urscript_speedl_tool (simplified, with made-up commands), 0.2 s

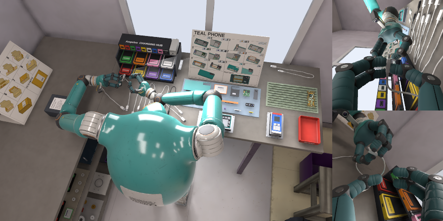R -326 1219 865, -77 0 64, 41 -77 49, 17, tips 0 -18 130, 12 17 131, -12 17 131. L -372 1214 852, 100 0 -7, 0 100 -1, 1, tips 0 10 128, 12 -8 130, -12 -7 130. Base. Camera 1348, -8 88 47, 100 9 0

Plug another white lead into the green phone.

right: speedl(in_tool([0.002, -0.005, 0.075, 0.18, 0.44, -0.21]), a=5)
right: rq_move(219)
right: set_thumb([0.000, 0.000, 0.000])
right: set_index([0.000, 0.000, 0.000])
right: set_middle([0.000, 0.000, 0.000])
left: speedl(in_tool([0.000, 0.000, 0.000, 0.00, 0.00, 0.00]), a=5)
left: rq_move(255)
left: set_thumb([0.000, 0.000, 0.000])
left: set_index([0.000, 0.000, 0.000])
left: set_middle([0.000, 0.000, 0.000])
set_base([0.000, 0.000, 0.00])
